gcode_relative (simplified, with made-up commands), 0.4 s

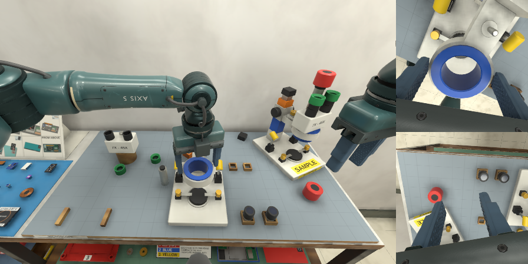R 344 -278 1089, 0 0 -100, -27 96 0, 46. L 430 1 983, 3 0 -100, 25 -97 1, 85. Base. Head 0 38. Camera 116 0 1332, 79 0 -61, 0 -100 0

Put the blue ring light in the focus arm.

T2 G91 G1 X0.2 Y0.7 Z9.3 A0.0 B0.0 C0.0 S92.2
